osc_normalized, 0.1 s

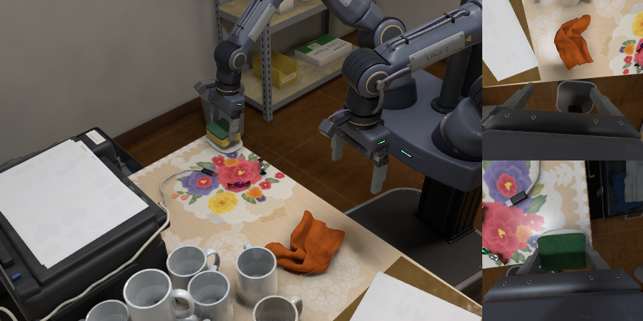R 550 -288 45, 21 3 -98, 12 -99 0, 79. L 496 208 221, 0 0 -100, 0 -100 0, 110. Camera 1045 776 893, -35 -69 -64, -86 50 -6

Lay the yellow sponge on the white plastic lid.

[-0.003, -0.004, -0.026, 0.000, 0.000, 0.000, -0.42, 0.000, 0.000, 0.000, 0.000, 0.000, 0.000, -1.00]
